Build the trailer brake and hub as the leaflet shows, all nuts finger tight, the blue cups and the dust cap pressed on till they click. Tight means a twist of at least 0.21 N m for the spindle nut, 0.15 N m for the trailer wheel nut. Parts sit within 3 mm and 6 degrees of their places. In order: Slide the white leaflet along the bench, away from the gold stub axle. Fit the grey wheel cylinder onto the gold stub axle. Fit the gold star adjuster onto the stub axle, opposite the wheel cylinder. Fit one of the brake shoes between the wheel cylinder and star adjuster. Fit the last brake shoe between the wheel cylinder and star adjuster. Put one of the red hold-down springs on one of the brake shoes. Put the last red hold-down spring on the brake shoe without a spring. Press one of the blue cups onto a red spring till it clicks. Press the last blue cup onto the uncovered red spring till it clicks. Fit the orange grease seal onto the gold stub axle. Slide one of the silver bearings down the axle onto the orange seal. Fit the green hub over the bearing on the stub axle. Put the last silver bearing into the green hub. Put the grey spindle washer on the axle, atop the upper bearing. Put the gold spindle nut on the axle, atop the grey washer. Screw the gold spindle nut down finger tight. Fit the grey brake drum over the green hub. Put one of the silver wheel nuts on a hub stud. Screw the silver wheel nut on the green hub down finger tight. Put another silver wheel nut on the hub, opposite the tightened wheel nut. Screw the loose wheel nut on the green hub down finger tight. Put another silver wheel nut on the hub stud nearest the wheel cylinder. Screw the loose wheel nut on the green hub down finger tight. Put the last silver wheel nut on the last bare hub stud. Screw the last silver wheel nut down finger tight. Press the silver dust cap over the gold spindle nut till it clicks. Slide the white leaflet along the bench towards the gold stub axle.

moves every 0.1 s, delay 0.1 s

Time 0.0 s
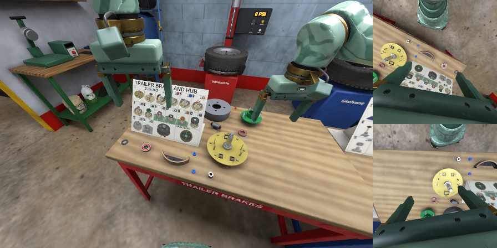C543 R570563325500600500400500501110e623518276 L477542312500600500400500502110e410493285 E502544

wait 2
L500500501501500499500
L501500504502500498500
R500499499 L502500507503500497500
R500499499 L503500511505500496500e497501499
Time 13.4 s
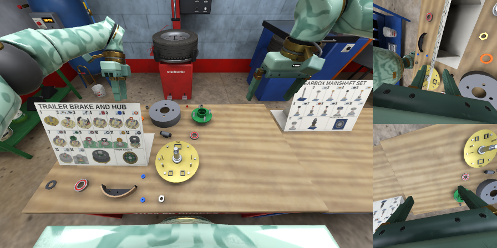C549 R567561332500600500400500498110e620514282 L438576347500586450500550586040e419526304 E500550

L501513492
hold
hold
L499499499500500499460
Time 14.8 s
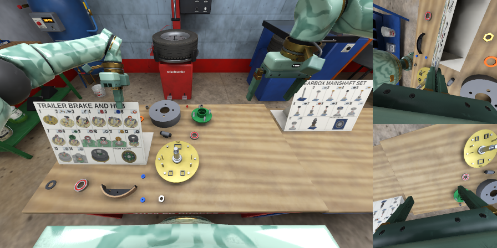C549 R567561332500600500400500498110e620514282 L435583342501587450500550587003e411530301 E500550

L468498499
L468499499
L468499499
L467498499
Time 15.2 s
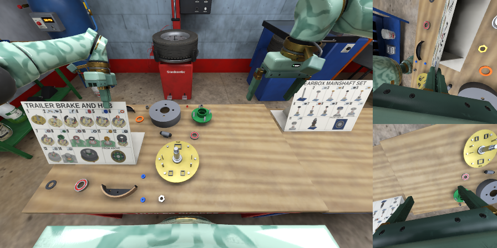C549 R567561332500600500400500498110e620514283 L424583342501587450501550587003e407528299 E500550

L468498499
L470499499
L476501499499500502500
L484503499499500502537
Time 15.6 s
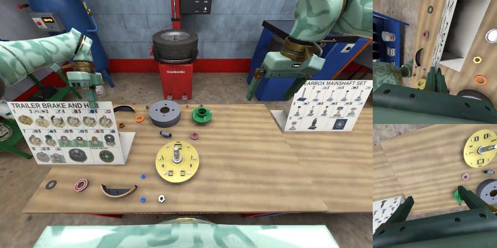C549 R567561332500600500400500498110e620514282 L410583342501587450501550587003e404527297 E500550

L493502499
L498501499
hold
L500499500
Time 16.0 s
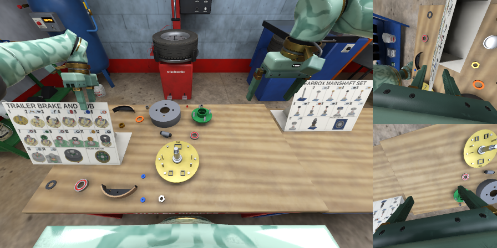C549 R567561332500600500400500498110e620514282 L405584342500587450500550587040e404528298 E500550

L500493503
L500486507
L500481510
L501479511
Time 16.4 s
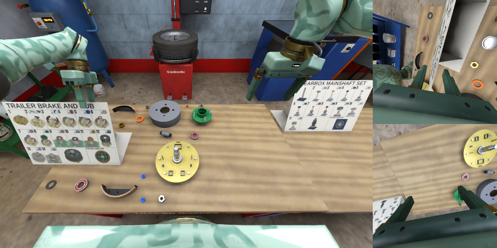C549 R567561332500600500400500498110e620514283 L404581343500586450500550586040e407527299 E500550

L500481510
L500485507
L501491504e523511508
hold
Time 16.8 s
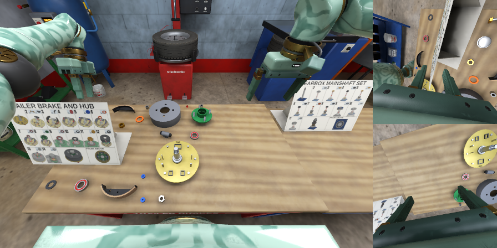C549 R567561332500600500400500498110e620514283 L404575347500587450500550587040e419527304 E500550

hold
L499500499500500500500
L499500498
L499501492499499500500
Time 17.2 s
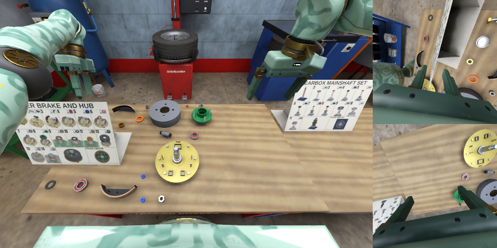C549 R567561331500600500400500498110e620514282 L404573348500587450500550587040e422529305 E500550

L504498490502500500500
L507494489506501500500
L508493488506500500500
L507494487505499499500
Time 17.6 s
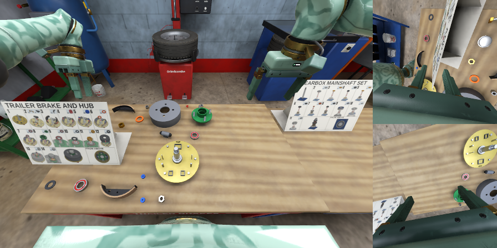C549 R567561331500600500400500498110e620514282 L406572345499588452500548588040e408520298 E500550

L509500481506500499500e465495475
L514506470509500499500
L517511462511500499500
L518520459512500499500
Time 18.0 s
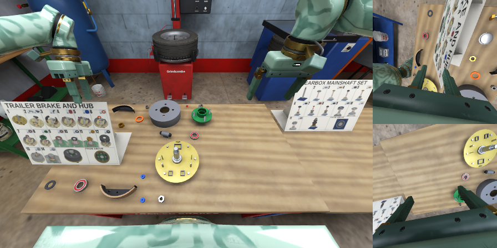C549 R567561331500600500400500498110e620514282 L410572336500592462500538592040e392519287 E500550

L519530459512500499500
L519535460512500499500
L519535460512500499500
L519535459512499499500
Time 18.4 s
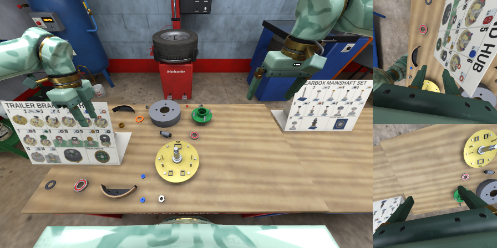C549 R567561331500600500400500498110e620514282 L418583320499598480500520598040e377528271 E500550

L518534460511500499500
L515529465509500499500
L512522474507500499500
L507512486
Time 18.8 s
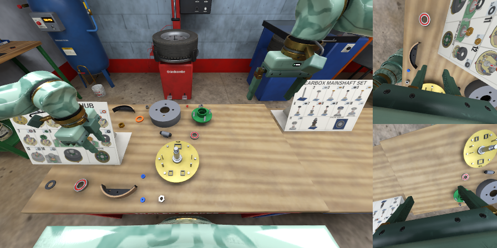C549 R567561331500600500400500498110e620514283 L426596304499600497500503600040e371536259 E500550

hold
hold
L511507511500513500540
L523513523500526500500
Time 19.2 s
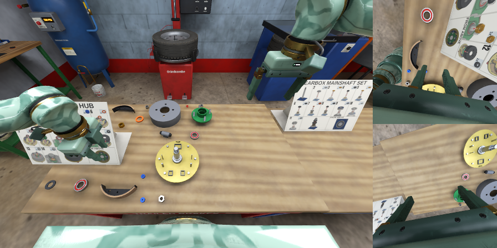C549 R567561331500600500400500498110e620514282 L427599301500600500500500600040e370537257 E500550

L531518532499534500500e524502546
L534519535500538500500
L536520537501540500500
L536520536501540500500
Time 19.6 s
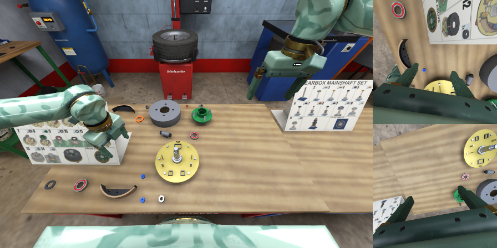C549 R567561331500600500400500498110e620514282 L439606313500600499544501590080e379538274 E500550

L536520537500540500500
L536520537500540500500
L536521537501540500500
L536520537501540499500
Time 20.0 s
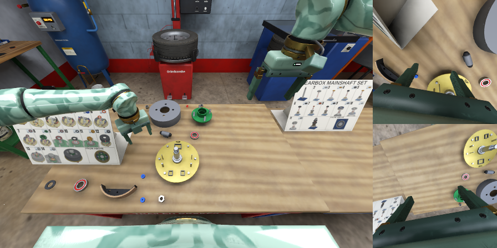C549 R567560331500600500400500498110e620514282 L454615329500600499586501551080e395541292 E500550

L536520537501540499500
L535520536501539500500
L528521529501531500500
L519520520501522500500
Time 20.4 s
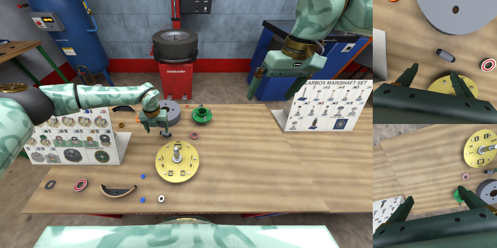C549 R567560331500600500400500498110e620514282 L467623342500600499600500503080e415545303 E500550

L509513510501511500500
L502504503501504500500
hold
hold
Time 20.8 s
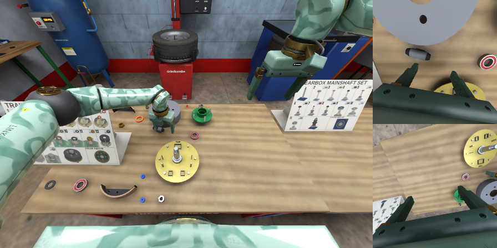C549 R567560331500600500400500498110e620514282 L474630350500600499597500476080e424549305 E500550

L486496511501501500500
L474492521501503500500
L471496522500504500500
L477502518500503500500
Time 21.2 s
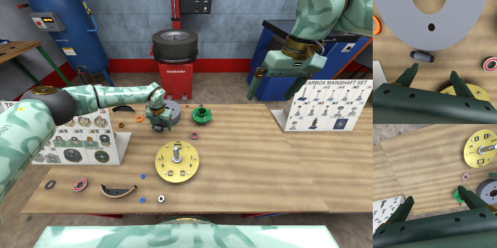C549 R567560331500600500400500498110e620514282 L470628353500600500597500474080e422548305 E500550

L486503510
hold
hold
hold
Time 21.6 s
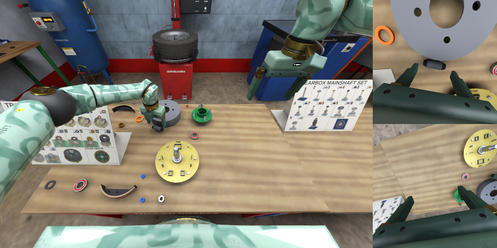C549 R567560331500600500400500498110e620514282 L462629359500600500596500471080e421548304 E500550

hold
L500511500
L499521500
L499525500
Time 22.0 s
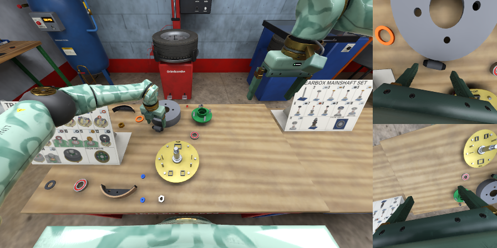C549 R567560331500600500400500498110e620514282 L462630359500600500596500471080e422549304 E500550

L499521500
L500513499
hold
hold
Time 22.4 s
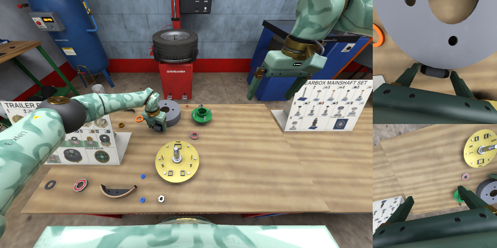C549 R567560331500600500400500498110e620514282 L462639359500600500596500471080e425555304 E500550

L500499500500500500460
L500499500500500500460
L500500500500500500460
L500500500500500500490
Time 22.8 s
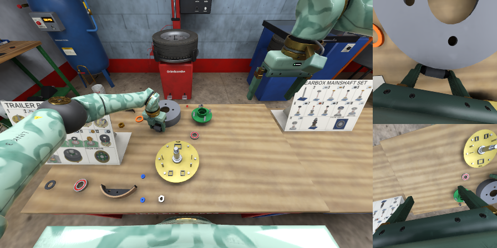C549 R567560331500600500400500498110e620514282 L462639359500600500596500471066e425555304 E500550

L500500500500500500490
L500500499500500500490
hold
hold
hold
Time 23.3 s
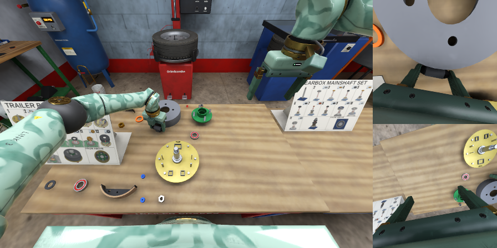C549 R567560331500600500400500498110e620514282 L462639359500600500596500471066e425555304 E500550

hold
L500500500500500500514
hold
L500499500
hold
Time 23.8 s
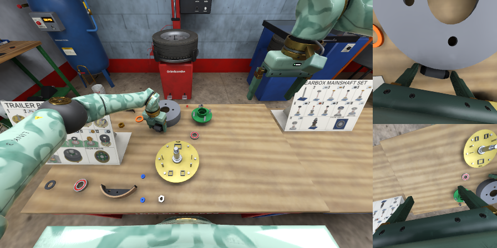C549 R567560331500600500400500498110e620514282 L462639359500600500596500471080e425555304 E500550

L500492499
L500479500
L500470500
L500469499
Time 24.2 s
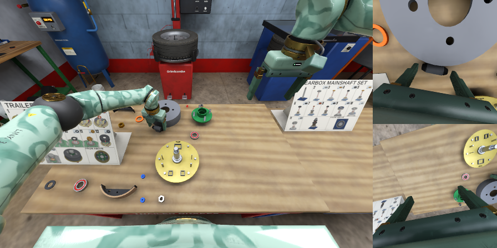C549 R567560331500600500400500498110e620514282 L462635359500600500596500471080e424553304 E500550

L499478499
L500489500
hold
hold
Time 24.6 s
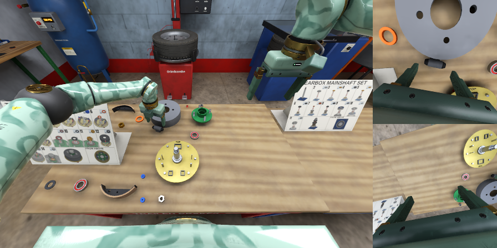C549 R567560331500600500400500498110e620514282 L462626359500600500596500471080e421547305 E500550

hold
L499510499
L499519499500500499500
L500522499
